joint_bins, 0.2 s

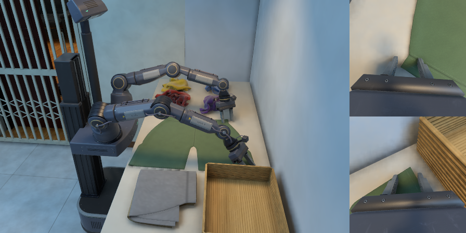R joints 0 75 -19 34 -34 30 43, 825 -316 18, 65 -30 -70, -42 -91 0, 50. L joints -1 75 6 28 -10 67 -56, 731 116 17, 17 -30 -94, -86 -51 0, 50. Torso joints 434. Base. Camera 595 -1430 973, -10 85 -52, 99 11 -1

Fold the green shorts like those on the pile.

128 128 128 127 128 129 128 116 128 128 128 127 128 128 128 117 128 128 128 128
